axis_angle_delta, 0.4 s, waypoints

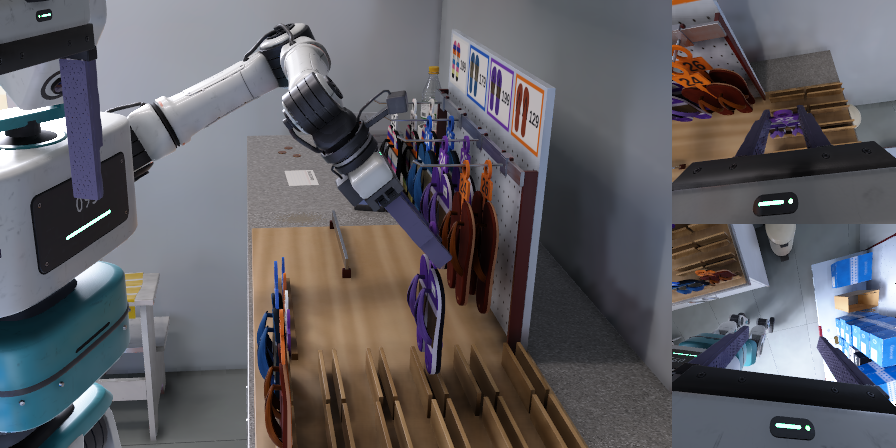R 311 -312 1344, 0 0 -100, 0 -100 0, 128. L 552 190 1144, 59 24 -77, 38 -93 0, 49. Base. Camera 702 -836 1572, -25 90 -36, 96 28 1

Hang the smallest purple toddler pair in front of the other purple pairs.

right position: 0.0 0.0 0.0
left position: -7.5 13.2 2.7; rotation: 0.11 -0.62 -0.77 1.6; gripper: 4.5
base: 0.0 0.0 0.0
